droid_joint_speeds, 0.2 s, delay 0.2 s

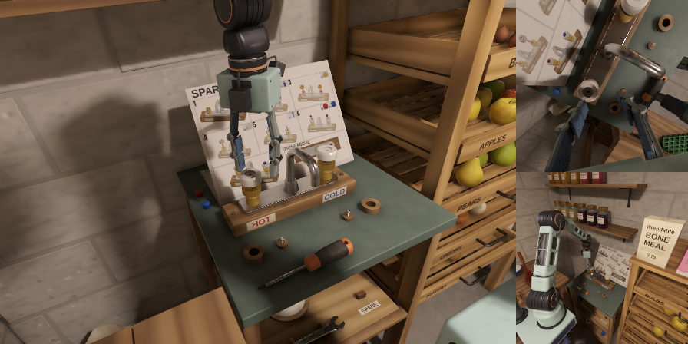R joints -29 30 -13 102 9 48 60, 501 162 167, 2 1 -100, -75 -66 -2, 62. Torso joints 402. Base. Camera 24 357 474, 78 -32 -54, -43 -90 -8

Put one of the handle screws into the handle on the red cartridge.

[0.22, 0.16, 0.37, 0.48, -0.20, -0.66, -1.16, 0.83, 0.000, 0.000, 0.000, 0.00]
